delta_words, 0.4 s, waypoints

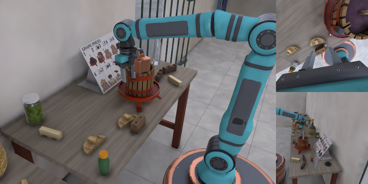R -20 615 1060, 8 99 -8, 74 0 68, 47. Camera 837, 2 55 84, 100 -4 0

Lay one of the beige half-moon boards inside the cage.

R left 9 down 147 near 53 tipnear 6 ccw 1 tipright 5
